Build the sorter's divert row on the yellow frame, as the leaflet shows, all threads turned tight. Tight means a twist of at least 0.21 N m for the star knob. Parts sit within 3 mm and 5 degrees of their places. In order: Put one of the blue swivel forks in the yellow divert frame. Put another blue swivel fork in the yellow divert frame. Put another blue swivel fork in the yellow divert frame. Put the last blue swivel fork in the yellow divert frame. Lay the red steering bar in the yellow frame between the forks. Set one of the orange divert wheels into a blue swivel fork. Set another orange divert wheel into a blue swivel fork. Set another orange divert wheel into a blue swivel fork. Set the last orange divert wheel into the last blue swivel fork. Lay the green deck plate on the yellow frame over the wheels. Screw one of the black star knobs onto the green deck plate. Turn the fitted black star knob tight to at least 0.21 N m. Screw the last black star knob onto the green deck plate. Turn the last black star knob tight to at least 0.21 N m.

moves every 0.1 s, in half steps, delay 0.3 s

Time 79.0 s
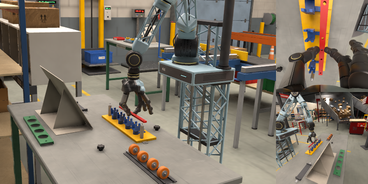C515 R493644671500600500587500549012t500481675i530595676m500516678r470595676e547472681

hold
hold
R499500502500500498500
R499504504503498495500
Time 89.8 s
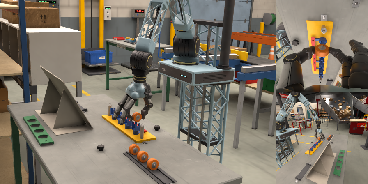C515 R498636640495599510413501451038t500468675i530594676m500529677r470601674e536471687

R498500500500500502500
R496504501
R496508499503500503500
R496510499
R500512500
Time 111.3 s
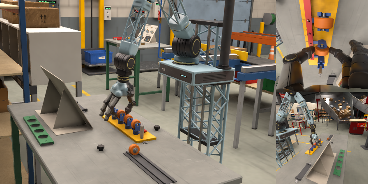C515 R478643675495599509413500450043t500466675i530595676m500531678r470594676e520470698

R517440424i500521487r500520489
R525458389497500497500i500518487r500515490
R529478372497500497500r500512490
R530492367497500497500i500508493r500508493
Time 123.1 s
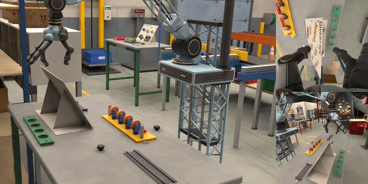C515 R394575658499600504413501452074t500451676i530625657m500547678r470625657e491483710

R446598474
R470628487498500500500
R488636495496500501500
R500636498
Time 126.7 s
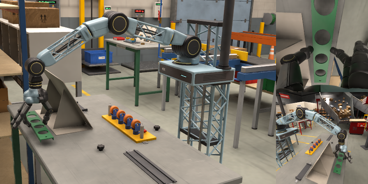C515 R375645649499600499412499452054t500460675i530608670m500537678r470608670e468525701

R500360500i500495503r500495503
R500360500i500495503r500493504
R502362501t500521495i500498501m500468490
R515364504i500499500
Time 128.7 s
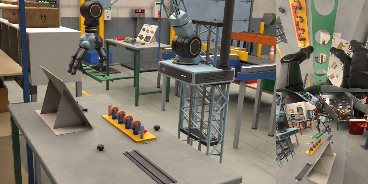C515 R448585661499600499413498451054t500460675i530597676m500537678r470594677e527454723

R607566515501498498500
R581594511
R545618508
R519628504
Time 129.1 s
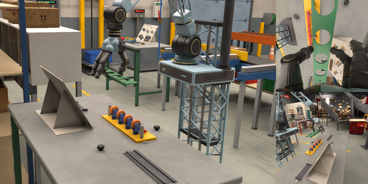C515 R474591665499600499413498451054t500460675i530597676m500537678r470594677e538449727

R505628503
R500616502500500500500
R500588502
R500560500
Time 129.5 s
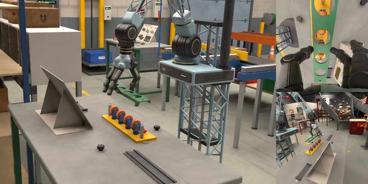C515 R483613666500600500413500450054t500460675i530597676m500537678r470594677e532453719

R498528500
R498510500
hold
hold
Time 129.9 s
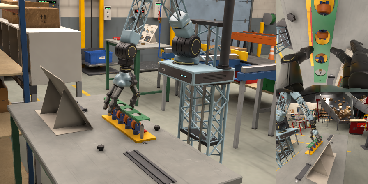C515 R483633666500600500413500450054t500460675i530597676m500537678r470594677e521463707

R500498500
R500502502499500502500
R499508502497500503500
R499512502
R499512502
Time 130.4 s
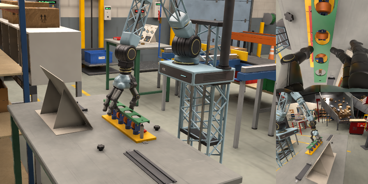C515 R483634666500600500413500450054t500460675i530597676m500537678r470594677e521463707

R500508502
hold
hold
hold
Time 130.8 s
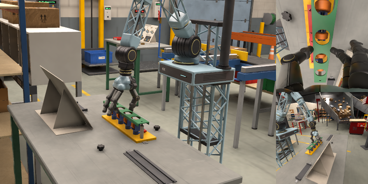C515 R483636666499600498413498450054t500460675i530597676m500537678r470594677e520465706

R502502500
R504506501
R504508501
R502506501500500498500
R500506502
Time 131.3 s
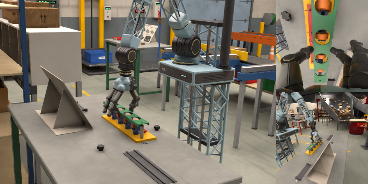C515 R483637666499600498413498450054t500460675i530597676m500537678r470594677e520465706

R499508502
R500508500
R500508500
R500508500
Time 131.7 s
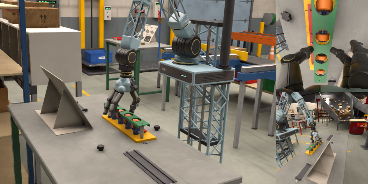C515 R483639667500600498413499450054t500460675i530597676m500537678r470594677e518466705

R500506502
R500498500
hold
hold
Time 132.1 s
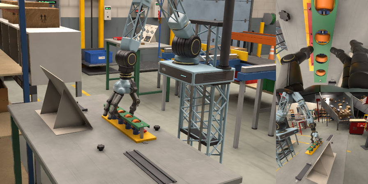C515 R483640667500600498413499450054t500460675i530597676m500537678r470594677e517467704

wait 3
R500500502t500516497m500474493
Rt500506499m500490498
R500498502t500499500m500500501
Rm500501500
Rt500499500
R500500500t500499500m500500499
Rt500497500m500501500
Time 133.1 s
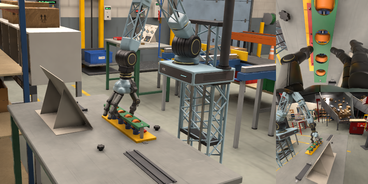C515 R483640667500600498413499450057t500459676i530597676m500539678r470594677e517467705

Rt500496500m500503500
Rt500496500m500504500
Rt500498500i500504498r500504498
Ri500515491m500502500r500516491
Ri500517490r500517491
Ri500516490r500516490
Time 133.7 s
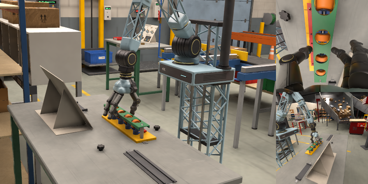C515 R483640667500600498413499450065t500455676i530597676m500542678r470594677e517467704

R500498500i500515489r500515489
R500496500i500511491r500513490
R500492500i500508493
R500488500r500506495
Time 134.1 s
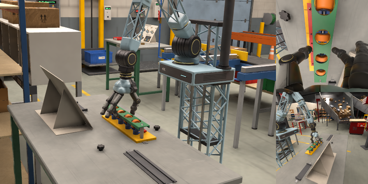C515 R483640667500600498413499450066t500455676i530614666m500543678r470612667e517467704

R500472502500492500500
R502458501500480502500i500501499
R522452499500454502500
R550460494502428501500t500501500m500499500
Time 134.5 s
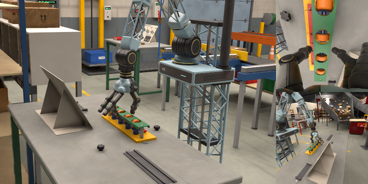C515 R483638667500600498413499450066t500455676i530624658m500543678r470623658e519465706

R564480493502412501500t500505500m500495500
R568500494502408501500t500508500m500492500
R566514494502408500500t500502500m500499500
R564518493502408500500t500506499i500498502m500491498r500498502
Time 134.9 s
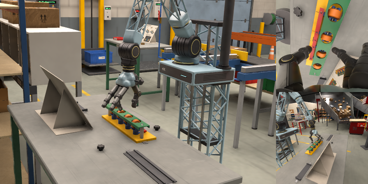C515 R490629666499600498439498421065t500455676i530624657m500543678r470624657e524459713

R562520493502408500500t500501500i500501500m500499500r500501500
R565524495502408500500t500504500m500495500
R565526495502408500500t500504501m500497501
R566528494500408500500t500505500i500499501m500492499r500499501
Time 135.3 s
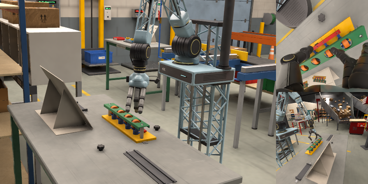C515 R503632665499600499501499400053t500461675i530624657m500536677r470624657e523460712

R568534494500412500500t500514497i500496503m500478494r500497503
R566544494502418500500t500501500i500501499m500500501r500501499
R548548495502442500500m500505502
R524546496500470500500
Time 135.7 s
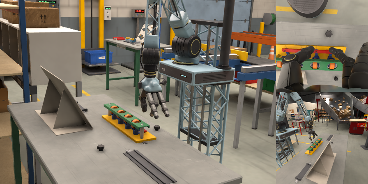C515 R517638663499600499563500422043t500465676i530624658m500531677r470624658e522463707

R506530501i500501499
R500514502m500502500
hold
R500500500500500500500
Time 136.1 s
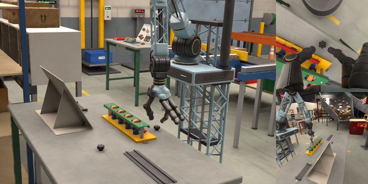C515 R525647663499600500586501450042t500466676i530625657m500531678r470624657e523468697

hold
hold
R498508499
R497516497500502498500
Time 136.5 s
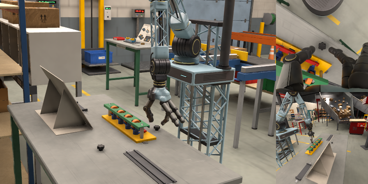C515 R525648663500600500586501450044t500466676i530625657m500532678r470625657e523469697

R497526497
R498530499t500501500m500498500
R500526500t500505500m500494500
R502520500t500508500m500491500
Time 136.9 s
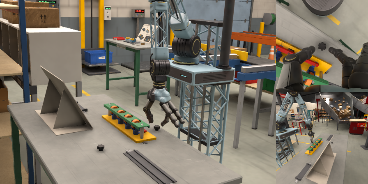C515 R525650662500600500586500449044t500466676i530625657m500532678r470625657e522471694

R500510500t500511500m500489500
Rt500510500m500494500
Rt500504500m500494499
Rt500501499i500499501m500495498
